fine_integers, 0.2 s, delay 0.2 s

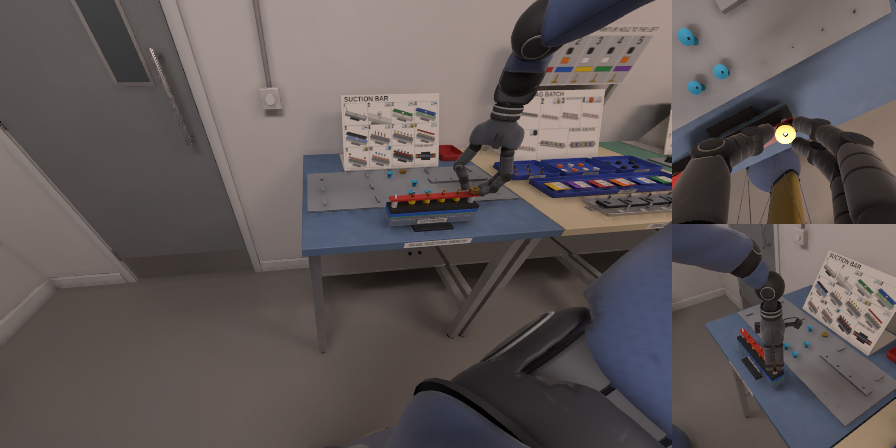R 448 -665 108, -1 0 -100, -80 -61 1, 22, tips 0 -24 177, 15 20 177, -15 21 177. Base. Camera 128 -47 428, 69 -36 -63, -47 -88 0
44798,-66499,10785,28101,-13938,-89,2249,0,-2417,17710,1517,2031,17725,-1517,2134,17727,0,0,0

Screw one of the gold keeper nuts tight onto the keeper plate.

44608,-66386,10760,31286,-2296,-9,1609,0,-1789,17709,1517,1765,17827,-1517,2248,17821,1,2,1
